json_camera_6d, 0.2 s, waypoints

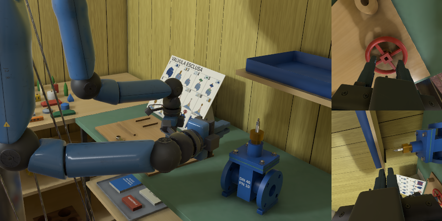R 152 44 1006, 69 -25 68, -2 93 36, 7. L 20 127 1462, -2 93 37, -21 36 -91, 47. Base. Camera 1497, 2 -93 -37
{"right": {"position": [0.152, 0.044, 1.006], "rotation": [0.723, 0.263, -0.639, -0.017, 0.931, 0.365], "gripper": 0.007}, "left": {"position": [0.020, 0.127, 1.462], "rotation": [0.978, 0.097, -0.186, -0.209, 0.357, -0.910], "gripper": 0.047}, "base": [0.000, 0.000, 0.000]}

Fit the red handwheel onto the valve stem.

{"right": {"position": [0.152, 0.044, 1.007], "rotation": [0.723, 0.264, -0.639, -0.017, 0.931, 0.365], "gripper": 0.009}, "left": {"position": [0.020, 0.139, 1.468], "rotation": [0.979, 0.095, -0.180, -0.202, 0.358, -0.912], "gripper": 0.047}, "base": [0.000, 0.000, 0.000]}
